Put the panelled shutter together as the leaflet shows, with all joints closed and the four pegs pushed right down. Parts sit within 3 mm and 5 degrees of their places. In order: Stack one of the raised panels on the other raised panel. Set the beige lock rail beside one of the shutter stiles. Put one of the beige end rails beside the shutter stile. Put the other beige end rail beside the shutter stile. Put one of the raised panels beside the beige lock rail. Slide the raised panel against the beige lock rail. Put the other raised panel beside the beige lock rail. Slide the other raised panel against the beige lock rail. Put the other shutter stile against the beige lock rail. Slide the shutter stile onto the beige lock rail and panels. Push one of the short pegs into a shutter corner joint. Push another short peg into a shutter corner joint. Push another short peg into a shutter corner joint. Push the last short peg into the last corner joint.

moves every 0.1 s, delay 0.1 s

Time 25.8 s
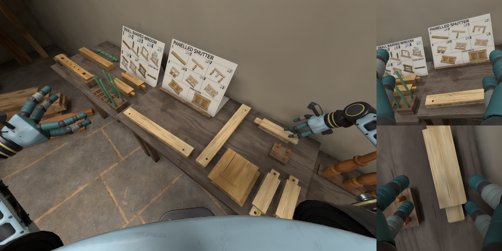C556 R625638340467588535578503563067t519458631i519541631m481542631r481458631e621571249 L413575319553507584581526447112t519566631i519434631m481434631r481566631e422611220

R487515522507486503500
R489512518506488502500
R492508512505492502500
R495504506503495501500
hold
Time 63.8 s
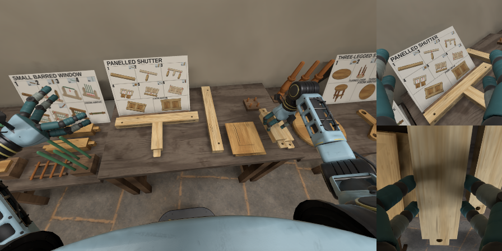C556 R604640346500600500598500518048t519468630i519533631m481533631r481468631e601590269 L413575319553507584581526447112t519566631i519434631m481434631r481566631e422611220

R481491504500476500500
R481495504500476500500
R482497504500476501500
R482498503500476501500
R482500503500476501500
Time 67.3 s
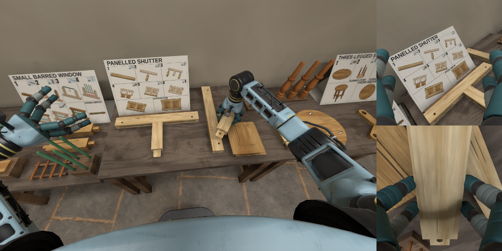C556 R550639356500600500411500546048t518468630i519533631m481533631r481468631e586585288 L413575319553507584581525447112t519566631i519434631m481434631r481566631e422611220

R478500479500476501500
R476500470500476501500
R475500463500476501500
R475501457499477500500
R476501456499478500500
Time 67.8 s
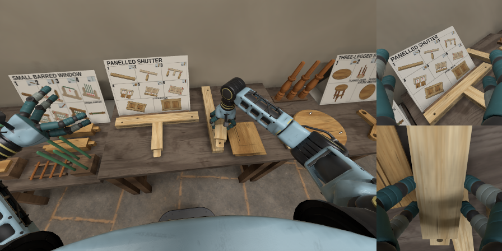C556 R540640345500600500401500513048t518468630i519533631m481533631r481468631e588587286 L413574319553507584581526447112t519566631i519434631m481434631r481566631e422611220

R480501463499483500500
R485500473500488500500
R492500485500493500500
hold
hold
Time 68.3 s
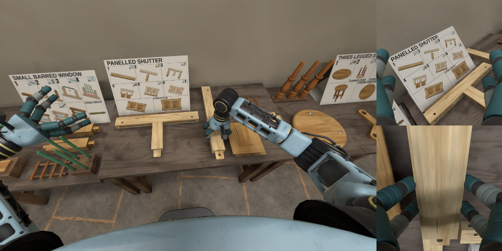C556 R533640333500600500400500492048t518468630i519533631m481533631r481468631e590589282 L413575319553507584581526447112t519566631i519434631m481434631r481566631e422611220

R500499498499500501500
hold
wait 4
R501499499
hold
hold
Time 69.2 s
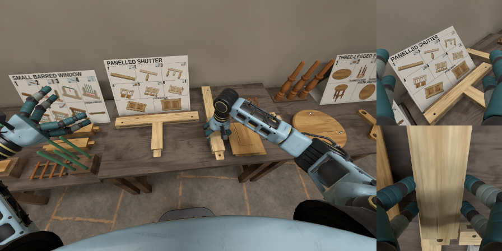C556 R533640333499600499400499491048t518468630i519533631m481533631r481468631e590589282 L413575319553507584581526447112t519566631i519434631m481434631r481566631e422611220

R494501500
R485504501
R469509503501499499500
R456514504
R449519505
R451523504
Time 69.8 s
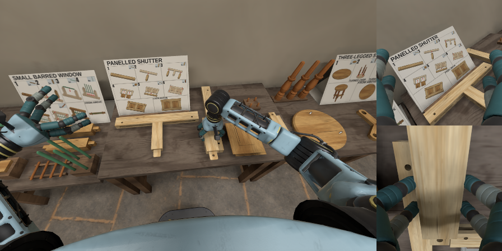C556 R525643334500600500400500491048t518468630i519533631m481533631r481468631e583591285 L413574319553507584581526447112t519566631i519434631m481434631r481566631e422611220

R465526503
R481528503
R493524506
R498519511
R498511516
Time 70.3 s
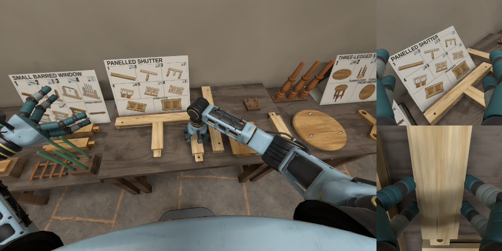C556 R511655336501600500400501491048t518468630i519533631m481533631r481468631e570593287 L413575319553507584581525447112t519566631i519434631m481434631r481566631e422611220

R498504519
R498500520
R499499520
R500499514
hold
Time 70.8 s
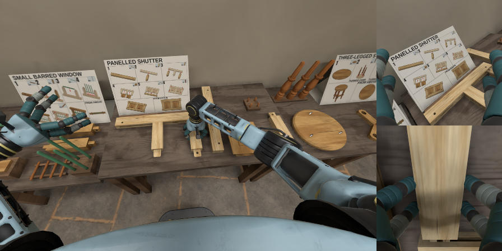C556 R510657344500600500400500490048t518468630i519533631m481533631r481468631e564591290 L413575319553507584581525447112t519566631i519434631m481434631r481566631e422611220

hold
hold
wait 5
R501500501
R501500503
R501499505
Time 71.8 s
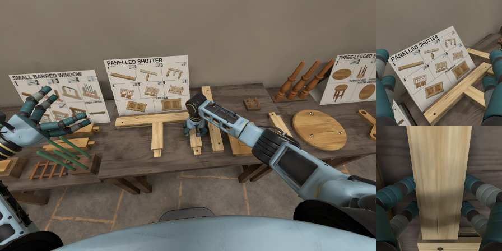C556 R510657346500600500400500490048t518468630i519533631m481533631r481468631e562591291 L413575319553507584581525447112t519566631i519434631m481434631r481566631e422611220

R501499506
R500499506
R500499506
R500499506
R501499508
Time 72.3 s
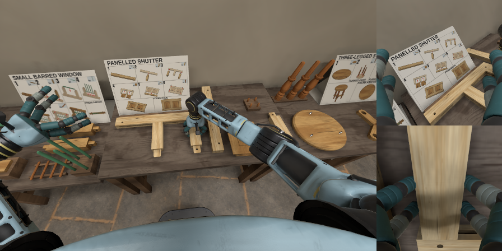C556 R510657349500600500400500490048t518468630i519533631m481533631r481468631e560590292 L413575319553507584581525447112t519566631i519434631m481434631r481566631e422611220

R501500500500500500500
hold
hold
hold
hold
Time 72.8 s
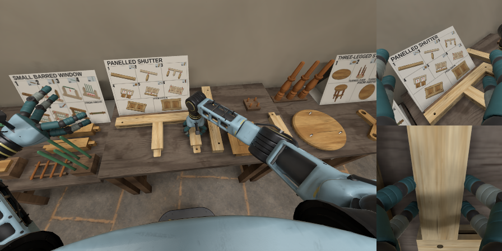C556 R510657349500600500400500490048t518468630i519533631m481533631r481468631e560589293 L413575319553507584581525447112t519566631i519434631m481434631r481566631e422611220

hold
R502499500t501522494i500466488m500466488r500533488
R502500499501500500500t500509498i500485497m500485497r500515497
Rt500499500i500501500m500501500r500499500
R502499499t499497500i500503500m500503500r500497500
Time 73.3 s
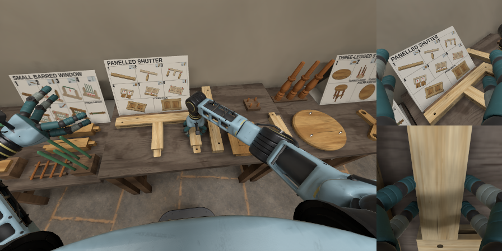C556 R510657349500600500400500490049t518468630i519533631m481533631r481468631e560590292 L413575319553507584581525447112t519566631i519434631m481434631r481566631e422611220

R501492499t500495500i500504500m500504500r500495500
R501483499t500491500i500507500m500507500r500491500
R502466499499501500500t501493501m500507500
R506453498499504500500m500505500
R514455499498510501500i500502500m500502500r500498500
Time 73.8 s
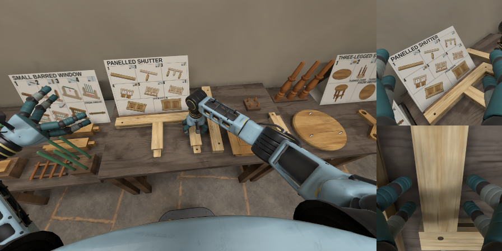C556 R510652348500600501400500491065t518460630i519540631m481540631r481460631e562589292 L413575319553507584581525447112t519566631i519434631m481434631r481566631e422611220

R523466499497516502500
R529480500496521503500
R532491501496523503500
R532497501496523503500
R532500500496523503500
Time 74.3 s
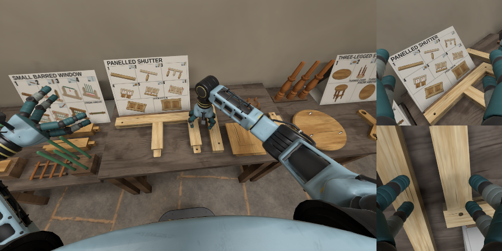C556 R519639348497600497401497513067t519458631i519542631m481542631r481458631e571588292 L413575319553507584581525447112t519566631i519434631m481434631r481566631e422611220

R532500500496523503500
R532501500496523503500
R532501500496524503500
R532501500496524503500
R532501500496523503500
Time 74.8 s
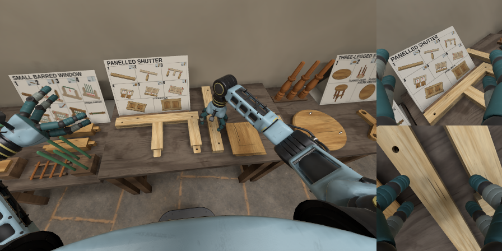C556 R532640349491599494411494546067t519458631i519542631m481542631r481458631e579590288 L413575319553507584581526447112t519566631i519434631m481434631r481566631e422611220

R533501500496523503500
R532501500497523503500
R532501500497523503500
R532500500497523503500
R532500500497523503500
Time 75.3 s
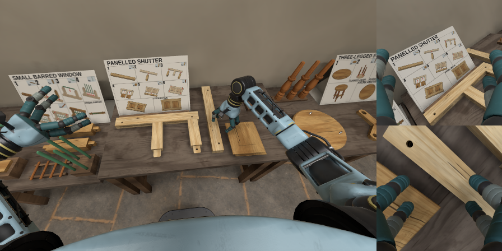C556 R545640349483598493433494574067t519458631i519542631m481542631r481458631e586591283 L413574319553507584581526447112t519566631i519434631m481434631r481566631e422611220

R533500500497523503500
R533500501498523504500
R533500500498524504500
R533500500498524504500
R533500500498523504500
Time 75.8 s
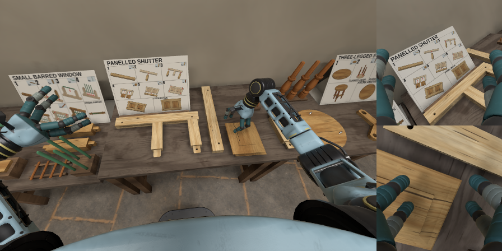C556 R559640349476597496462494592067t519458631i519542631m481542631r481458631e593591278 L413574319553507584581526447112t519566631i519434631m481434631r481566631e422611220

R534500500499523504500
R534500499499523504500
R534499499499523504500
R534499499500523504500
R534499500500524504500
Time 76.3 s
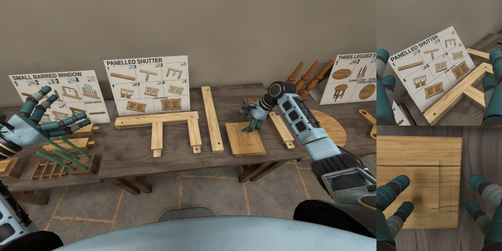C556 R573641350469595503496495600067t519458631i519542631m481542631r481458631e599591272 L413574319553507584581526447112t519566631i519434631m481434631r481566631e422611220

R534498500501524504500e514497485
R534498499501523504500
R534498499501523504500
R535498499501523504500
R535498499502523504500
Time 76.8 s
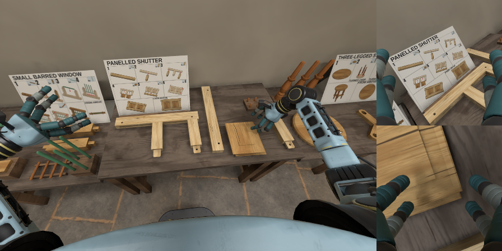C556 R587640350467593515530495595067t519458631i519542631m481542631r481458631e604590265 L413574319553507584581526447112t519566631i519434631m481434631r481566631e422611220

R535498499502523503500
R535498500502523503500
R534498500502524503500
R534498499503524504500
R534498499503524504500
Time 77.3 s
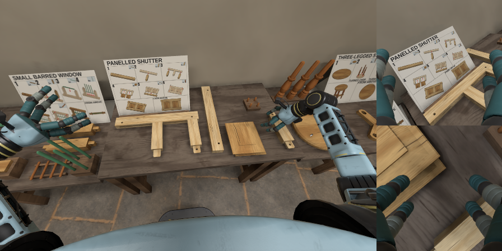C556 R600639350468591527558496581067t519458631i519542631m481542631r481458631e607590259 L413574319553507584581526447112t519566631i519434631m481434631r481566631e422611220

R533499499503523504500
R532499499503523503500
R531500499503523503500
R530500499503523503500
R527502499503523503500
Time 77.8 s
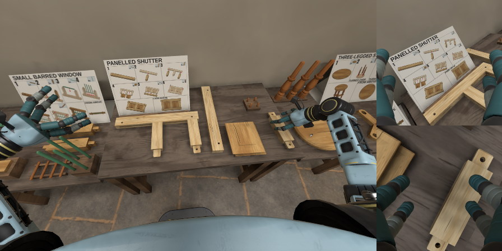C556 R616639350476587542584498554067t519458631i519542631m481542631r481458631e608591254 L413574319553507584581526447112t519566631i519434631m481434631r481566631e422611220

R525504499503524503500
R519508499504523502500
R514511499504522501500
R507510499504517500500
R504507499503513500500
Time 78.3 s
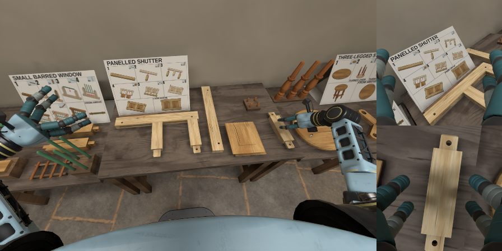C556 R626642351488584552597500523067t519458631i519542631m481542631r481458631e606593250 L413574319553507584581526447112t519566631i519434631m481434631r481566631e422611220

R501504499
R500502499
hold
hold
hold
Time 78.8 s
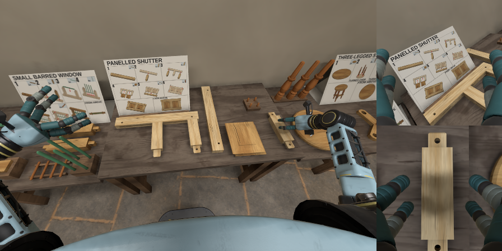C556 R628644351494583555599500512067t519458631i519542631m481542631r481458631e605595248 L413574319553507584581526447112t519566631i519434631m481434631r481566631e422611220

hold
hold
R499499499
R498499499
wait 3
R499503500498500500500
R499508500496500500500
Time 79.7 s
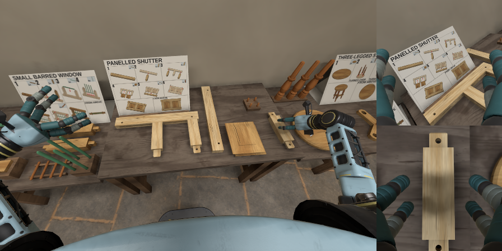C556 R627644351494583555599500512067t519458631i519542631m481542631r481458631e605596248 L413574319553507584581526447112t519566631i519434631m481434631r481566631e422611220

R499516501493500499500
R499524502492500499500
R498527502493500499500
R498527501495501499500
R499524499
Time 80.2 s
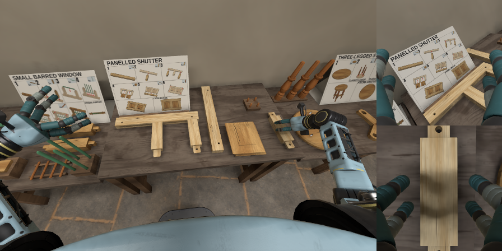C556 R627651351494588548599500512067t519458631i519542631m481542631r481458631e604595254 L413574319553507584581526447112t519566631i519434631m481434631r481566631e422611220

R499519499
R500511498500500500500
hold
hold
Rt500506500i500494500m500494500r500506500
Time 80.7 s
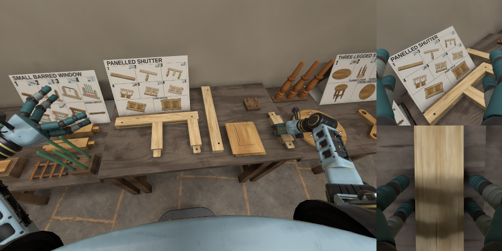C556 R627659351495589546599500511067t519458631i519542631m481542631r481458631e602596256 L413574319553507584581526447112t519566631i519434631m481434631r481566631e422611220

Rt500512500i500488500m500488500r500513500
Rt500512500i500488500m500488500
Rt500502500i500496500m500496500r500504500
Rt500510498i500484497m500484497r500516497
Rt500520494i500468490m500469491r500530491
Rt500527491i500459484m500460485r500540484
hold
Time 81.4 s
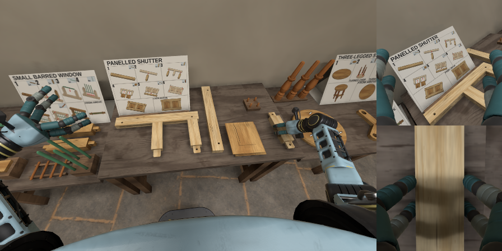C556 R627659351495589546599500511049t519468631i519533631m481533631r481468631e602596256 L413574319553507584581526447112t519566631i519434631m481434631r481566631e422611220

Rt500525492r500538485
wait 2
R499492500
R499483500
R500466500
R498453498501501500500
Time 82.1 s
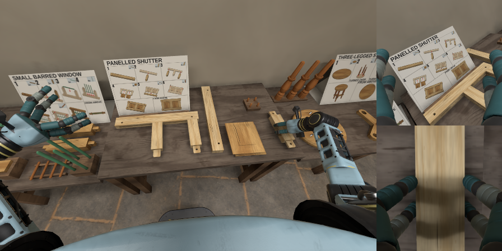C556 R626656351495589546599500511048t519469630i519533631m481533631r481469631e602596256 L413574319553507584581526447112t519566631i519434631m481434631r481566631e422611220

R489445495502504500500
R477445492503507500500e509497479
R464453489505512500500
R456465487506515500500
R459476488505514501500
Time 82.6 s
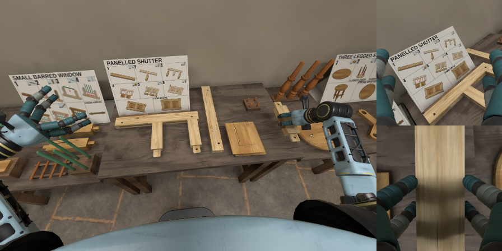C556 R619635349500587550600499501048t519469630i519533631m481533631r481469631e605595248 L413574319553507584581526447112t519566631i519434631m481434631r481566631e422611220

R469484491504510501500
R482491495503506501500
hold
hold
hold
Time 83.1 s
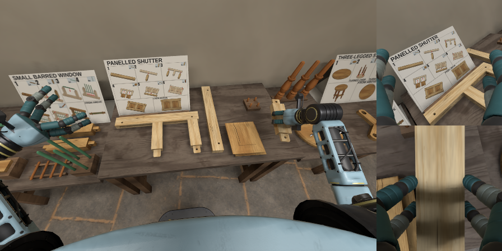C556 R609630347506584554599500489048t519469630i519533631m481533631r481469631e602599242 L413574319553507584581526447112t519566631i519434631m481434631r481566631e422611220

hold
hold
B500506505
B500516515
B500527526
R494496498500500499500 B499536536
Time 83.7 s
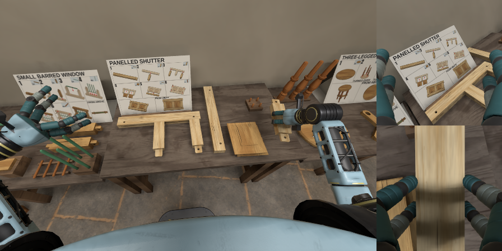C556 R608631347505584554599501489048t519469630i519533631m481533631r481469631e600599242 L412574319553508584581526447112t519566631i519434631m481434631r481566631e420611220

B498545544
B498553551
B498559557
B497562561
B497563562
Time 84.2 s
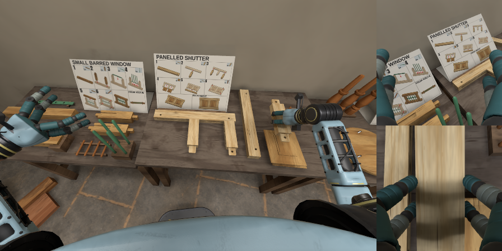C556 R609631347506584554599500489048t519469630i519533631m481533631r481469631e601599242 L413574319553507584581526447112t519566631i519434631m481434631r481566631e421611220

B497563561
B497561559
B498557555
B499551549
B499543542
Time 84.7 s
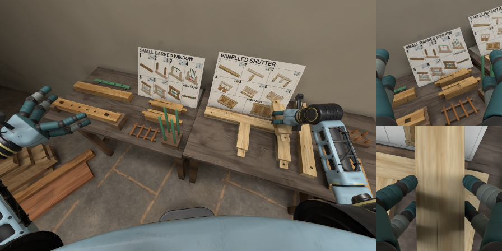C556 R609630347506584553599500489048t519469630i519533631m481533631r481469631e603599242 L413575319553507584581525447112t519566631i519434631m481434631r481566631e423611220

B499533533
B499523523
B500513512
hold
hold
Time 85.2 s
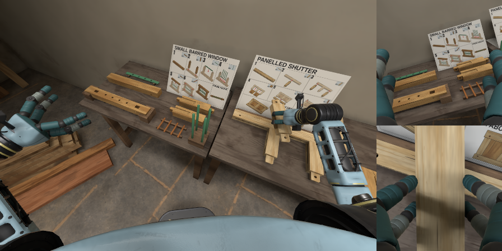C556 R610630347506584554599500489048t519469630i519533631m481533631r481469631e603599243 L414575319553507584581525447112t519566631i519434631m481434631r481566631e423611220

R501500500
hold
hold
hold
hold
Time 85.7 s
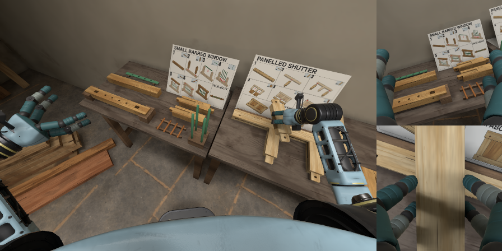C556 R609631347506584554599500489048t519469630i519533631m481533631r481469631e602599242 L413574319553507584581526447112t519566631i519434631m481434631r481566631e422611220

hold
R495500497501502500500
R489501495502504500500
R478503492503508499500
R469505490504511498500
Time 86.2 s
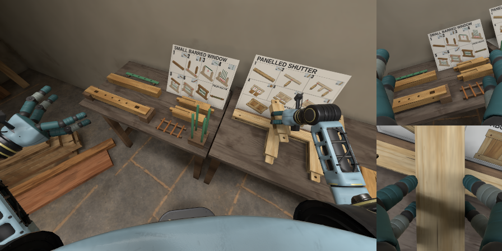C556 R607631346507584554599500487048t519469630i519533631m481533631r481469631e601600242 L413574319553507584581526447112t519566631i519434631m481434631r481566631e422611220

R462507488505514498500
R459508487506516498500
R458508486506516499500
R460506487506515499500t500524493i500460484e469515489
R468505489505512499500e476511492
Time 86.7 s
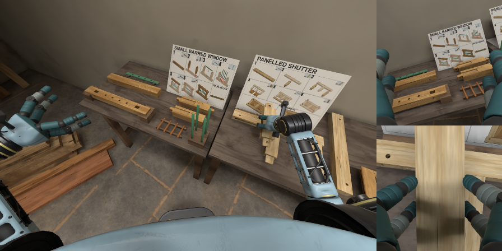C556 R593634342520580557595499468048t519469630i519533631m481533631r481469631e590607236 L413574319553507584581526447112t519566631i519434631m481434631r481566631e422611220

R477503492504508499500
R487502495
R494500498501502500500
hold
hold
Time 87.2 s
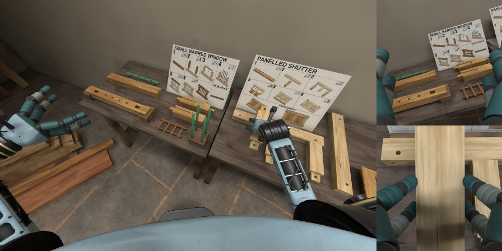C556 R584636340528576558590500457048t519469630i519533631m481533631r481469631e583610234 L413574319553507584581526447112t519566631i519434631m481434631r481566631e422611220

hold
R494502498499500501500
R486506498497500502500
R473513499494499503500
R462519499491499504500
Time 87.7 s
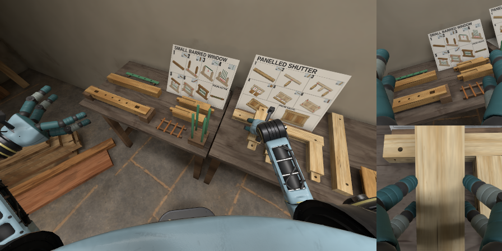C556 R581637340527578556590500457048t519469630i519533631m481533631r481469631e582610235 L413574319553507584581526447112t519566631i519434631m481434631r481566631e422611220

R452523499489499505500e477507519
R449525498489500505500e475506520
R455527499490500505500
R466529499492500504500
R480530499
